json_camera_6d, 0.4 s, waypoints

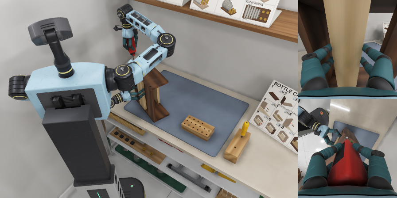R -103 -309 1515, 10 69 71, 36 -70 62, 20, tips 20 -17 129, 19 19 129, -19 16 129, -19 -15 129. L -57 -66 1633, 86 -41 32, 51 58 -63, 62, tips 19 38 130, 19 -40 131, -19 -40 131, -19 38 131. Base. Camera 1291, -8 -70 -71
{"right": {"position": [-0.103, -0.309, 1.515], "rotation": [-0.929, -0.191, 0.318, 0.357, -0.695, 0.624], "gripper": 0.020, "thumb": [0.020, -0.017, 0.129], "index": [0.019, 0.019, 0.129], "middle": [-0.019, 0.016, 0.129], "ring": [-0.019, -0.015, 0.129]}, "left": {"position": [-0.057, -0.066, 1.633], "rotation": [-0.074, -0.705, -0.706, 0.510, 0.581, -0.634], "gripper": 0.062, "thumb": [0.019, 0.038, 0.130], "index": [0.019, -0.040, 0.131], "middle": [-0.019, -0.040, 0.131], "ring": [-0.019, 0.038, 0.131]}, "base": [0.000, 0.000, 0.000]}

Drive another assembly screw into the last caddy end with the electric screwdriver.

{"right": {"position": [-0.100, -0.311, 1.516], "rotation": [-0.950, -0.147, 0.277, 0.298, -0.702, 0.647], "gripper": 0.005, "thumb": [0.018, 0.014, 0.111], "index": [0.019, -0.027, 0.095], "middle": [-0.019, -0.028, 0.095], "ring": [-0.019, 0.028, 0.095]}, "left": {"position": [-0.057, -0.067, 1.635], "rotation": [-0.083, -0.699, -0.710, 0.510, 0.583, -0.633], "gripper": 0.048, "thumb": [0.019, 0.000, 0.119], "index": [0.020, 0.016, 0.102], "middle": [-0.018, 0.016, 0.103], "ring": [-0.018, -0.018, 0.104]}, "base": [0.000, 0.000, 0.000]}
